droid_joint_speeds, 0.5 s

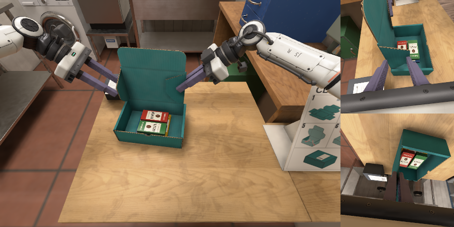R joints 75 33 -76 74 -68 65 -56, 565 -37 169, 2 70 -71, -100 4 0, 6. L joints 87 47 -95 65 136 -73 -83, 561 194 174, -2 -71 -71, -100 2 0, 52. Torso joints 383. Base. Head 0 52. Camera 145 0 546, 62 0 -78, 0 -100 0

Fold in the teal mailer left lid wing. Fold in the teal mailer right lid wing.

[-0.10, 0.33, -0.07, 0.71, -0.45, -0.53, 0.15, 1.00, -0.07, 0.43, 0.06, 0.80, -0.27, 0.63, -0.03, 0.60, 0.000, 0.000, 0.000, 0.000, 0.00, 0.00]
